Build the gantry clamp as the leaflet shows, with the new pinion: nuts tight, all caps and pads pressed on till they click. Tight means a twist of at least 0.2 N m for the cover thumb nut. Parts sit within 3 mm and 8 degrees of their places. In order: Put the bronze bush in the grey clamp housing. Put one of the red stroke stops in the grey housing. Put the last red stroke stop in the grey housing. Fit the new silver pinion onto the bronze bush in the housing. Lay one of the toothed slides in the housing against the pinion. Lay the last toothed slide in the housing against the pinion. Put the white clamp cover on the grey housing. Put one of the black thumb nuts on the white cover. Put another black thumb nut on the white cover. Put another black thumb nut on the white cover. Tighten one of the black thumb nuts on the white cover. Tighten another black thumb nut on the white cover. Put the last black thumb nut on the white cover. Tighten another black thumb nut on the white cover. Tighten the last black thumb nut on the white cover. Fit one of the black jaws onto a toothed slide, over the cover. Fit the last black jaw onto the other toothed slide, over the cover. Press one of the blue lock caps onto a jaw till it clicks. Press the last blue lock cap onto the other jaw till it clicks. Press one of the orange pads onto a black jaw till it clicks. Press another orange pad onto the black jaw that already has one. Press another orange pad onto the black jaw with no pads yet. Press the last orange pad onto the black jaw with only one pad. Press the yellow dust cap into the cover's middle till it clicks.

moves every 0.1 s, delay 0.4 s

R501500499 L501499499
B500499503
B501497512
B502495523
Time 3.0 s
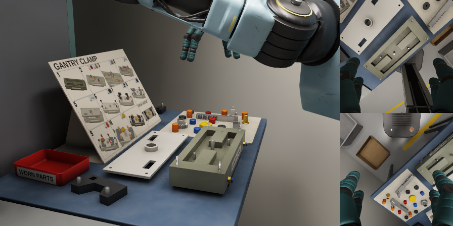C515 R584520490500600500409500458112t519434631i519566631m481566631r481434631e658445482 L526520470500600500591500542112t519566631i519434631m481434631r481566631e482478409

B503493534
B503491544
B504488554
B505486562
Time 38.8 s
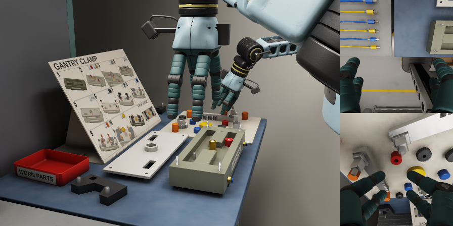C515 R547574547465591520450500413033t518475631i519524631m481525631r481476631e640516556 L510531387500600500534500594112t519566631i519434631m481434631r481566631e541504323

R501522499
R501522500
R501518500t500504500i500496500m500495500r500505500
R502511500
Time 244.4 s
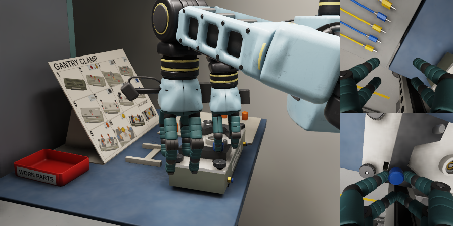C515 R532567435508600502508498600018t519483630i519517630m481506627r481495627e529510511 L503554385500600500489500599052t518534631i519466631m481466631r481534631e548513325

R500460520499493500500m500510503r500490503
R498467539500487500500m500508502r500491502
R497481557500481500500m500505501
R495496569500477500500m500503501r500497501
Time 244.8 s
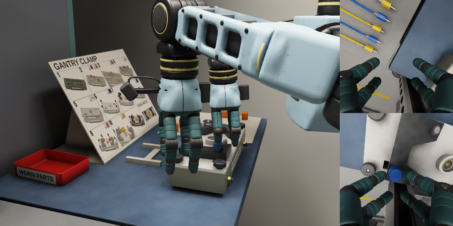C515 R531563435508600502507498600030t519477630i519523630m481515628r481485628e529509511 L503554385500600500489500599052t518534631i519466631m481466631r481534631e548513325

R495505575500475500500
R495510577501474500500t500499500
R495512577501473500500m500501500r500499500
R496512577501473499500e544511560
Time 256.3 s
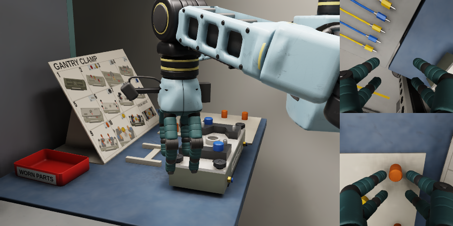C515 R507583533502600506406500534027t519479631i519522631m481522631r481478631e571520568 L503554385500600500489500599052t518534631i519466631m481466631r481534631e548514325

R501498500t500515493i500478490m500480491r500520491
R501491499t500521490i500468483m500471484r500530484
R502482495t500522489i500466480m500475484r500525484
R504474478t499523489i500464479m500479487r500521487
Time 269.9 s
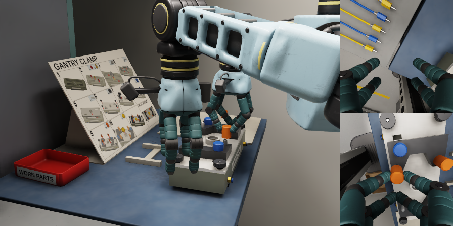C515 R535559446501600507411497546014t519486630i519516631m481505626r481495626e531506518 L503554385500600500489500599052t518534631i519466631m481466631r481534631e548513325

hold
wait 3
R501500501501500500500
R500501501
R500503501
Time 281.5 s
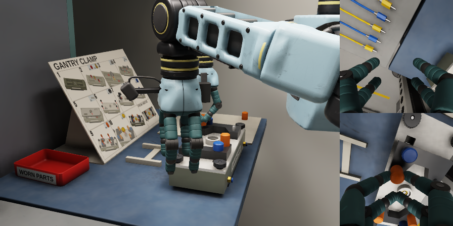C515 R522563474503600492600497500014t519486629i519517630m481505626r481495626e546508550 L503554385500600500489500599052t518534631i519466631m481466631r481534631e548513325

R501507501
hold
hold
R501503501t500522490i500465478m500475483r500525483
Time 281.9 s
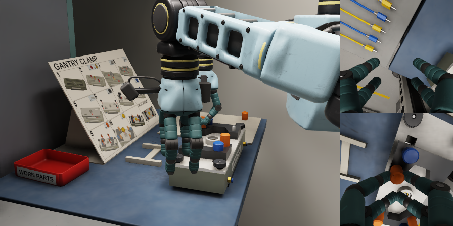C515 R522564474503600492600497500014t519486629i519517630m481505626r481495626e546509550 L503554385500600500489500599052t518534631i519466631m481466631r481534631e548513325

R501501501t500508497i500487495m500491495r500509495
Rt500499500i500501500m500501500r500499500
R502500501t500497500i500503500m500503500r500497500
R502493502t500495500i500504500m500505500r500495500
R503484505t500492500i500507500m500512502r500488502
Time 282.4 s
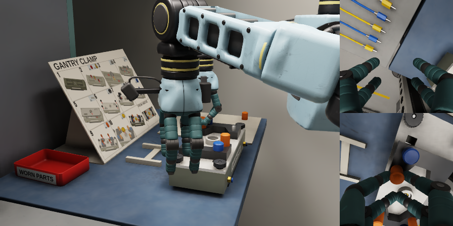C515 R522565474503600493600497500015t519486630i519517630m481505627r481495627e546509550 L503554385500600500489500599052t518534631i519466631m481466631r481534631e548513325

R505475519t500493501i500507501m500513503r500487503
R509474536t500496501i500503501m500512503r500488503
R513485554i500500501m500508502
R517499567500500500500r500496501
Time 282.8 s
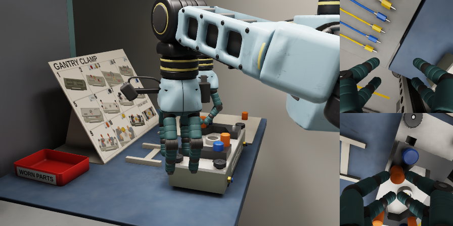C515 R522564474503600492600497500023t519482630i519521630m481509627r481491627e546509550 L503554385500600500489500599052t518534631i519466631m481466631r481534631e548513325

R519508574r500497501
R519512576501500500500
R519514576m500501501
R520514576
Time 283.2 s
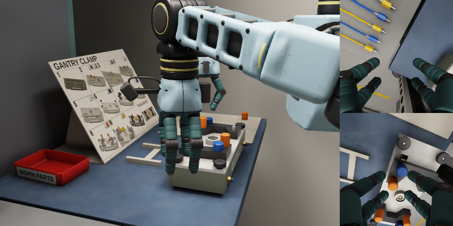C515 R525557487502600492600498500033t519476631i519525631m481522630r481478630e555507558 L503554385500600500489500599052t518534631i519466631m481466631r481534631e548513325

R524514575501500500500
R530514573
R538514568
R546514563502500500500e580507485 Le498499500
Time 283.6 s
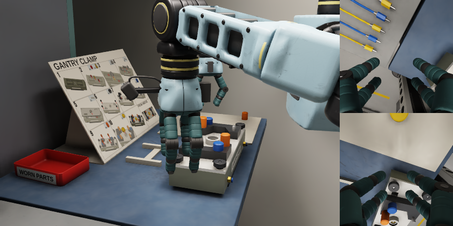C515 R531561513502600491600498500032t519476631i519524631m481524631r481476631e580512571 L503554385500600500489500599052t518534631i519466631m481466631r481534631e548513325

R554513556502500501500
R560513549
R563512543
R560512538
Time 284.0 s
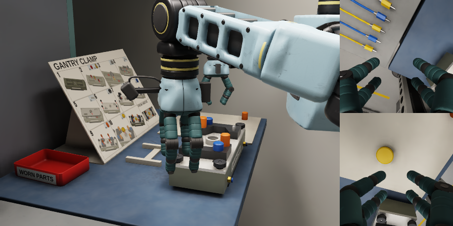C515 R542566537501600491600499500032t519476631i519524631m481524631r481476631e607514573 L503554385500600500489500599052t518534631i519466631m481466631r481534631e548513325

R546513528e543502466
R530515517
R515511508
R506506503
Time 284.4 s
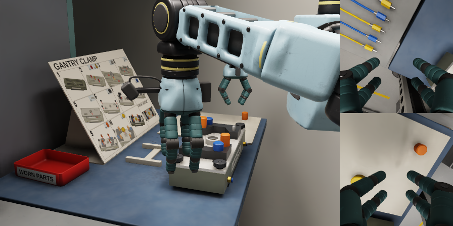C515 R559569552500600492600500500032t519476631i519524631m481524631r481476631e635516562 L503554385500600500489500599052t518534631i519466631m481466631r481534631e548513325

hold
hold
hold
R501504500
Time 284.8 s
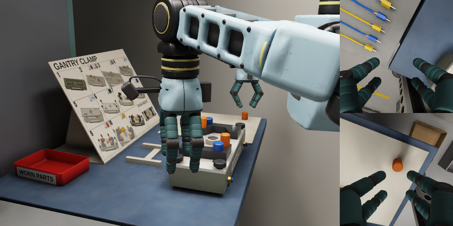C515 R571574560500600492600500500032t519476631i519524631m481524631r481476631e646517553 L503554385500600500489500599052t518534631i519466631m481466631r481534631e548513325

R502510499501500501500
R502517499
R502521499
R502520500
R501516500t500504500i500495500m500494500r500505500
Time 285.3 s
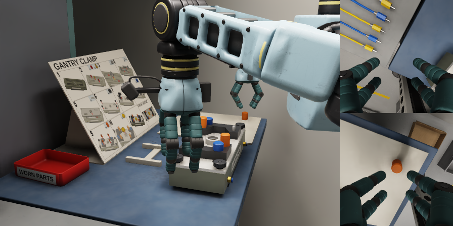C515 R571575560501600493600499500032t519476631i519524631m481524631r481476631e647517553 L503554385500600500489500599052t518534631i519466631m481466631r481534631e548513325

R501510499
Rt500504500i500495500
Rt500504500i500495500m500496500r500505500
Rt500504500i500496500
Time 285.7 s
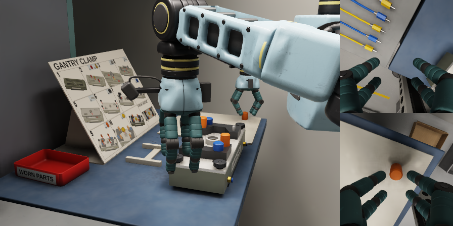C515 R572582560500600493600500500032t519476631i519524631m481524631r481476631e647516553 L503554385500600500489500599052t518534631i519466631m481466631r481534631e548513325

Rt500506498i500489496m500489496r500510496
Rt500513495i500478490m500478490r500521491
Rt500517492i500473486m500474486r500525487
R500498500t500518491i500471484m500478487r500521488
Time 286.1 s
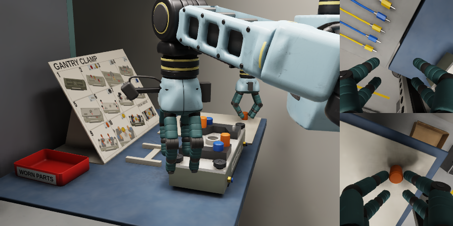C515 R572584560500600493600500500021t519481631i519518631m481518631r481482631e646516553 L503554385500600500489500599052t518534631i519466631m481466631r481534631e548513325

R499492500t500527485i500460472m500471478r500529479e502505499
R496484497t500527484i500458469m500470476r500530476
R483477488t500528484i500457468m500469475r500531476
R468474478
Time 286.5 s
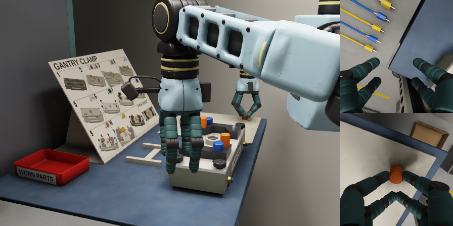C515 R572584560500600493600500500016t519484630i519516630m481505626r481494627e646516553 L503554385500600500489500599052t518534631i519466631m481466631r481534631e548513325

R453477468
R444482462
R440486459
R440487456499500499500
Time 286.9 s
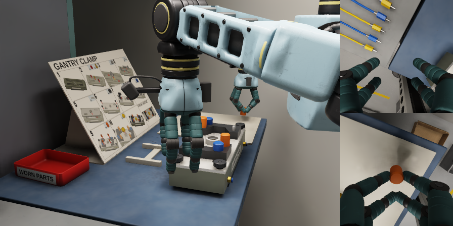C515 R569578557500600493600500500015t519485629i519516630m481504626r481495626e646517554 L503554385500600500489500599052t518534631i519466631m481466631r481534631e548513325

R445487450
R450486445
R461485437
R473485432e427490497 Le500500500
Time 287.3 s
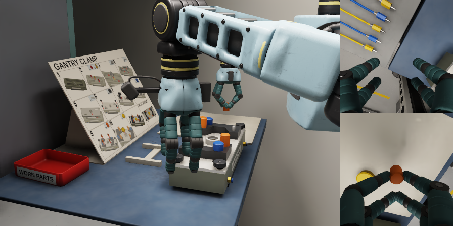C515 R549572545501600494600499500014t519485629i519516630m481504626r481495626e626516567 L503554385500600500489500599052t518534631i519466631m481466631r481534631e548513325

R487485428e434488491
R500485427500500500500e437485485
R511486427
R519487427
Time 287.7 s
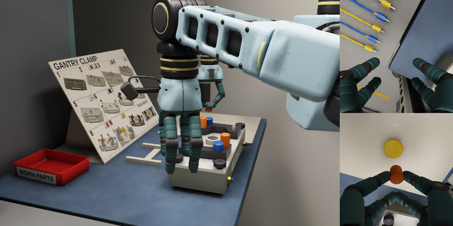C515 R532567526502600494600498500014t519485629i519516630m481504626r481495626e597514574 L503554385500600500489500599052t518534631i519466631m481466631r481534631e548513325

R524487428
R526488429498500499500
R526488432
R524490437
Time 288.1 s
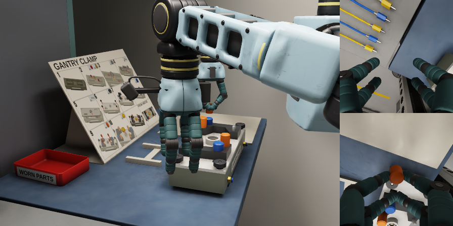C515 R532562501502600495600498500014t519485629i519516630m481504626r481495626e574510569 L503554385500600500489500599052t518534631i519466631m481466631r481534631e548514325

R519499453
R512507471
R506509487
hold
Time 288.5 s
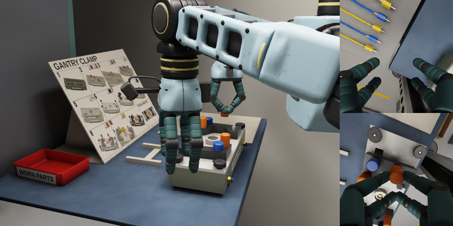C515 R540558477502600495600498500014t519485629i519516630m481504626r481495626e554504557 L503554385500600500489500599052t518534631i519466631m481466631r481534631e548514325

hold
hold
hold
hold
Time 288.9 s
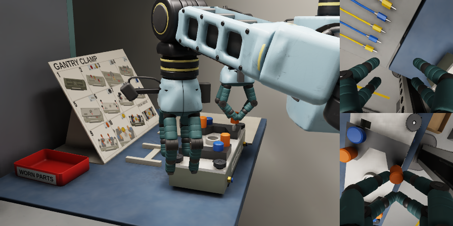C515 R543559466503600494600497500014t519485629i519516630m481504626r481495626e544503546 L503554385500600500489500599052t518534631i519466631m481466631r481534631e548514325

R500501501499500499500
R500502502
R500504502
R501505501t500527486i500456467
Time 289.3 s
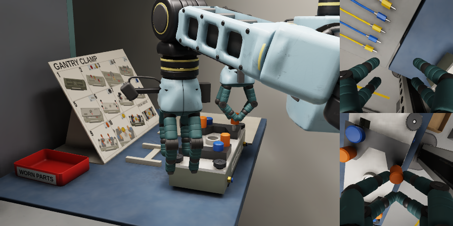C515 R543560466503600493600497500014t519485629i519516630m481504626r481495626e544503546 L503554385500600500489500599052t518534631i519466631m481466631r481534631e548514325

R501506500
R501506500
R501506501
R501506501
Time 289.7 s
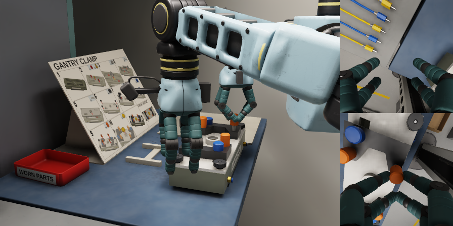C515 R543560467504600492600496500014t519485629i519516630m481504626r481495626e544504547 L503554385500600500489500599052t518534631i519466631m481466631r481534631e548514325

R502506501
R502506501
R501506501
R501506501
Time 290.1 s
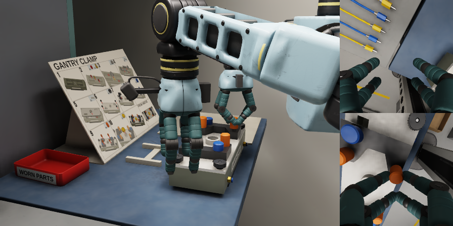C515 R543563466504600492600496501014t519485629i519515630m481504626r481495626e544505547 L503554385500600500489500599052t518534631i519466631m481466631r481534631e548514325

R501507500
R501508500
R501507501499500500500
Rt500528484i500457468
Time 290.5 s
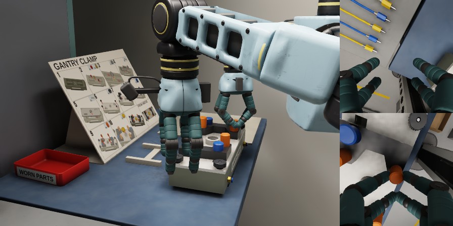C515 R543565467503600493600497500014t519485629i519515630m481504626r481495626e544506547 L503554385500600500489500599052t518534631i519466631m481466631r481534631e548514325

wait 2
R502503501t500515494i500475488m500483490r500517490
R502501501t500499500i500499500m500501500r500501500
Rt500498500i500502500m500502500r500498500
R502500501t500496500i500504500m500504500r500496500
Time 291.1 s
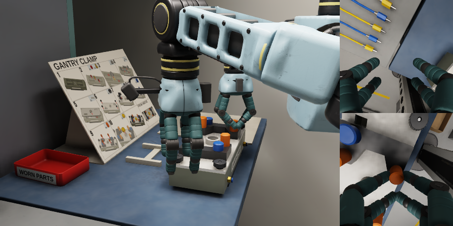C515 R543565466503600493600497500014t519485629i519516630m481504626r481495626e544506547 L503554385500600500489500599052t518534631i519466631m481466631r481534631e548514325

R501493501t500494501i500505500m500510501r500490501
R500484502t500496501i500503500m500509502r500492502
R497473511500502500500t500489501i500510500m500518503r500483503e511485510
R493469523501504500500t500492501m500515503r500485503
R487479539501506501500m500513502
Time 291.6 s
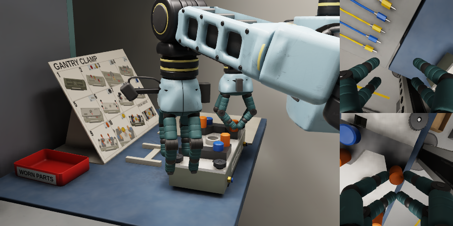C515 R543565467503600493600497501020t519482629i519518631m481507627r481492627e544506547 L503554385500600500489500599052t518534631i519466631m481466631r481534631e548514325

R483495553501507501500r500493501
R482509563502508500500
R483516567503509500500
R486519568503509500500
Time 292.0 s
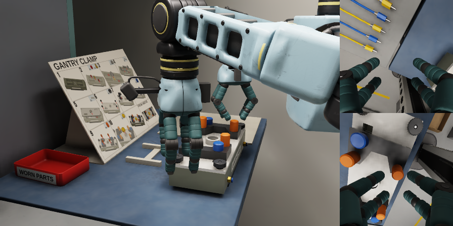C515 R542558470503600492600497499038t519472630i519526631m481522630r481477630e547502550 L503554385500600500489500599052t518534631i519466631m481466631r481534631e548513325

R490521569503509501500r500499500
R495521569503509501500
R499521570503510501500
R500520570504510500500
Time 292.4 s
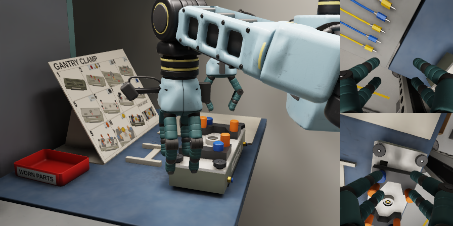C515 R535558489502600493599497489043t519471631i519530631m481529631r481471631e563506564 L503554385500600500489500599052t518534631i519466631m481466631r481534631e548513325

R501520570504509500500
R501522565504508500500
R501524557503507500500
R501524540502505501500
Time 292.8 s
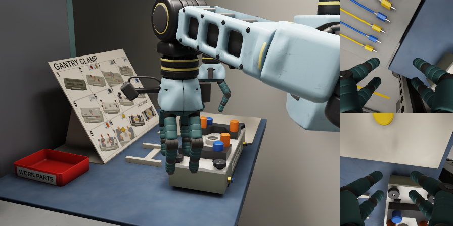C515 R533564510501600494598498480043t519471631i519530631m481529631r481470631e584512572 L503554385500600500489500599052t518534631i519466631m481466631r481534631e548513325

R502522522502503500500
R502515509
hold
hold
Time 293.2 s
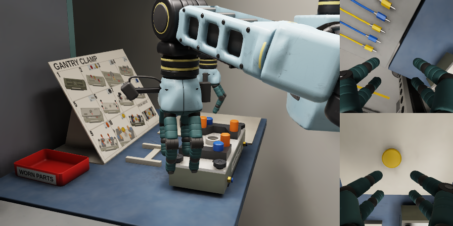C515 R533571533501600497595498470043t519471631i519530631m481529631r481470631e599515574 L503554385500600500489500599052t518534631i519466631m481466631r481534631e548513325

hold
hold
R500504499501500501500
R500509499
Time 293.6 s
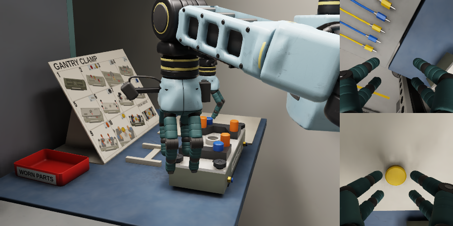C515 R533578541501600498594499466043t519471631i519530631m481529631r481470631e602516573 L503554385500600500489500599052t518534631i519466631m481466631r481534631e548513325

R500516499
R501521500501500501500
R501520500
R501516500t500505500i500495500m500495500r500506500
R501509500t500501500i500498500m500498500r500503500
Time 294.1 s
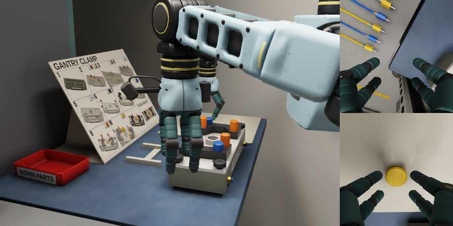C515 R533579541500600499594499466043t519471631i519530631m481529631r481470631e601516573 L503554385500600500489500599052t518534631i519466631m481466631r481534631e548513325

Rt500507499i500489498m500489498r500511498
Rt500504500i500496500m500496500r500505500
Ri500496501m500496501
Rt500503501i500503501m500497501r500498501
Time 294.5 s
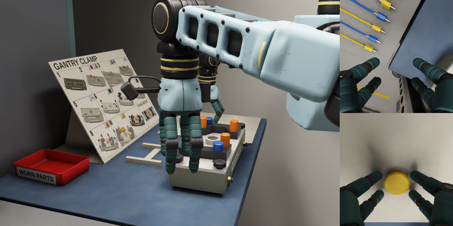C515 R532586541500600500594500466041t519472631i519529631m481529631r481471631e600517573 L503554385500600500489500599052t518534631i519466631m481466631r481534631e548513325

Rt499500500i500500501m500499500r500501500
Rt500506498i500489497m500490497r500512497
Rt500512496i500478493m500480493r500521493
Rt500516495i500474490m500475490r500525490
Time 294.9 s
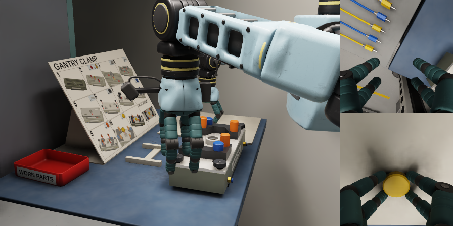C515 R533587541500600500594501466030t519477630i519523630m481523630r481477631e600517573 L503554385500600500489500599052t518534631i519466631m481466631r481534631e548513325

R500499500t500514495i500477490
R500493500
R500484498m500478491
R501470488500501500500m500479491
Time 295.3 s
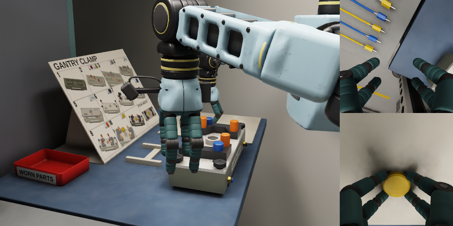C515 R533587541500600500594500466026t519479630i519521630m481520630r481479631e600517573 L503554385500600500489500599052t518534631i519466631m481466631r481534631e548513325

R501460476500502500500t499513495
R499460458500503500500e475490500 Le501500500
R498465444500504499500
R497471434500505499500
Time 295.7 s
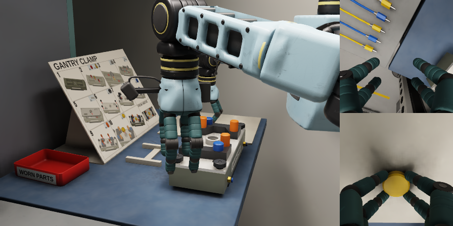C515 R532586541499600500594501466024t520480630i519520630m481519630r481480630e600517573 L503554385500600500489500599052t518534631i519466631m481466631r481534631e548513325

R498475430499506499500
R498477428499506500500
R498477428499505500500
R498476427499505500500e432482467
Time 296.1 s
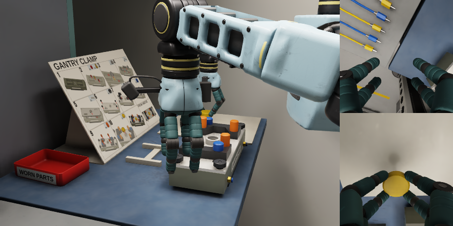C515 R532572529499600501593501463024t520480630i519520630m481519630r481480630e594514573 L503554385500600500489500599052t518534631i519466631m481466631r481534631e548513325

R498476427499505500500e434479458
R498476427499506500500e439476451
R499478428499506500500
R499487430499505500500
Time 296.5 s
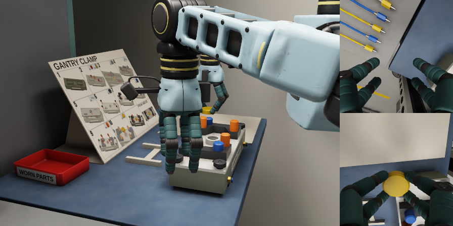C515 R530564505499600501590501457024t520480630i519520630m481519630r481480630e572510568 L503554385500600500489500599052t518534631i519466631m481466631r481534631e548513325

R499499436498505500500
R500518453
R500533471
R501536487
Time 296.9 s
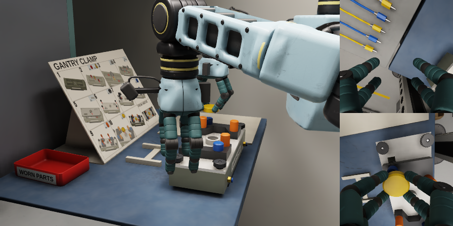C515 R529556480499600502587501451024t520480630i519520630m481519630r481480630e550502553 L503554385500600500489500599052t518534631i519466631m481466631r481534631e548513325

R501530496
R502518499
R502509500
hold
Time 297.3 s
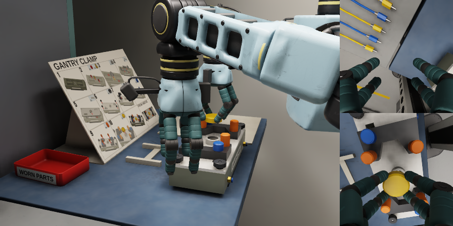C515 R528560462500600501585501447024t520480630i519520630m481519630r481480630e538502537 L503554384500600500489500599052t518534631i519466631m481466631r481534631e548513325

hold
R501499501500501500500
hold
hold
